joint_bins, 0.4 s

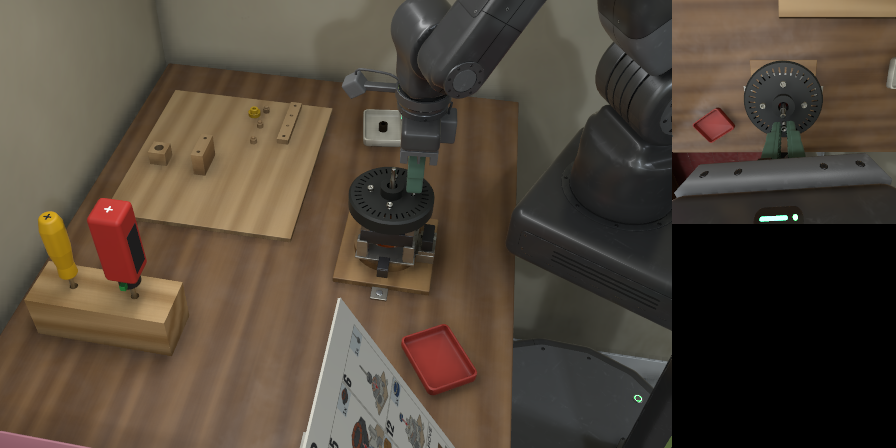R joints -54 25 122 0 34 23, 286 198 948, 0 0 -100, 51 -86 0, 8. Torso joints 508. Camera -86 896 1633, 42 -58 -70, -81 -59 1

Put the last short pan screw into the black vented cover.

128 132 129 128 123 128 17 128
